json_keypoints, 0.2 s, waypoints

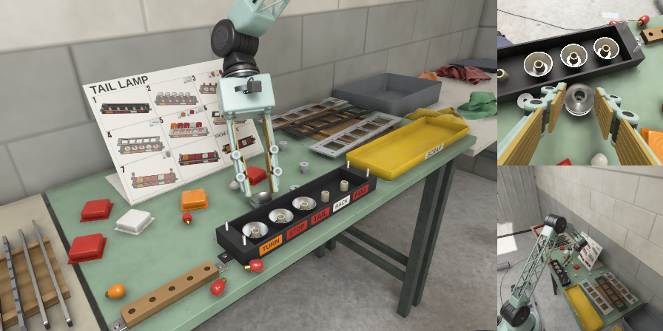R 726 -24 52, -23 51 -83, 91 41 0, 48. Base. Camera 606 619 444, 19 -86 -46, -98 -19 -5
{"arm": {"points": [753.5, -84.7, 152.3, 695.5, -37.7, 52.4, 757.3, -9.9, 52.6]}, "base": [0.0, 0.0, 0.000]}

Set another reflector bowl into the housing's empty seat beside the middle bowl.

{"arm": {"points": [738.0, -84.8, 204.7, 686.1, -36.7, 102.5, 747.1, -14.7, 102.4]}, "base": [-0.3, -0.3, 0.000]}
